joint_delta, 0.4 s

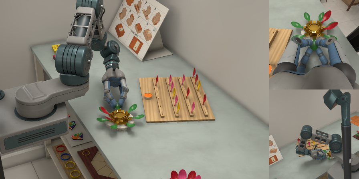R joints -3 -47 54 110 43 63 -97, 417 31 41, -26 -78 -56, -54 60 -59, 19, tips 0 -19 157, 19 0 157, 0 19 157, -19 0 158. Torso joints 586. Base. Camera -285 -1374 1085, 42 74 -53, 88 -48 1

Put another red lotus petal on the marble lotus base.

R481510494475537526464502t500498500i503500500m500503500r497500500 B500500500
